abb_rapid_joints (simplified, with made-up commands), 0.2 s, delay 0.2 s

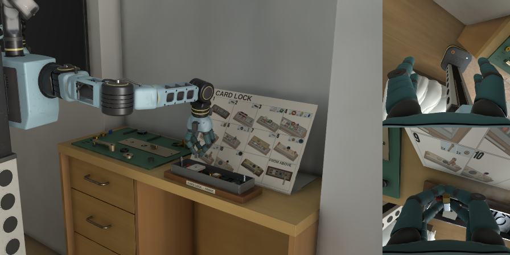R joints 94 110 -96 95 -84 81 -113, 327 -585 91, 15 10 -98, 15 -99 -8, 0, tips 19 -9 129, 19 5 128, -19 14 131, -19 -12 131. L joints 130 86 -97 134 -64 111 -15, 299 301 257, 0 0 -100, 39 -92 0, 112, tips 19 66 131, 19 -66 131, -19 -66 131, -19 66 131. Torso joints 652. Base. Camera -998 -1408 613, 81 52 -27, 54 -84 0
T_ROB_R: MoveAbsJ [94.2,109.6,-96.2,95.2,-83.8,80.7,-113.1], v10, fine, tool0;
T_ROB_R: g_MoveTo 0.0;
T_ROB_R: Set_thumb [18.6,-9.0,128.9];
T_ROB_R: Set_index [18.6,5.3,127.7];
T_ROB_R: Set_middle [-18.6,13.6,130.6];
T_ROB_R: Set_ring [-18.6,-12.2,130.6];
T_ROB_L: MoveAbsJ [129.9,86.1,-96.7,134.0,-64.0,111.1,-14.5], v10, fine, tool0;
T_ROB_L: g_MoveTo 111.7;
T_ROB_L: Set_thumb [18.6,66.1,131.0];
T_ROB_L: Set_index [18.6,-66.1,131.0];
T_ROB_L: Set_middle [-18.6,-66.1,131.0];
T_ROB_L: Set_ring [-18.6,66.1,131.0];
Set_torso [651.8];
Set_base [0.0,0.0,0.0];

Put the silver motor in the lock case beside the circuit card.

T_ROB_R: MoveAbsJ [94.5,108.9,-98.1,70.7,-80.0,79.8,-124.9], v500, fine, tool0;
T_ROB_R: Set_thumb [18.3,-8.0,128.7];
T_ROB_R: Set_index [18.6,4.1,126.9];
T_ROB_R: Set_middle [-18.6,5.1,127.3];
T_ROB_R: Set_ring [-18.6,-3.4,126.7];
T_ROB_L: MoveAbsJ [129.9,86.1,-96.7,134.1,-64.1,111.1,-14.5], v10, fine, tool0;
Set_base [0.1,0.0,0.0];
